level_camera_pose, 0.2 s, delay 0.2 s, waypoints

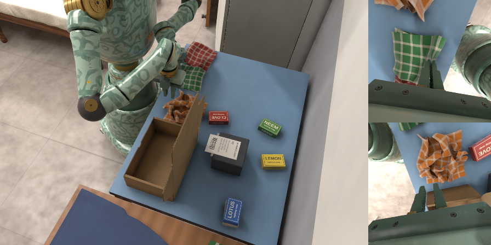R -54 925 764, -1 100 0, 94 1 -34, 18. L -22 1032 973, 26 96 -10, -90 28 33, 4. Base. Camera 1063, 0 83 56, 100 0 0
R487731441499600500594501466018 L494758493526596490410528533004 B500500500

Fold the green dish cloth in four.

R487731441500600500594500466018 L494759494526596490410528534004
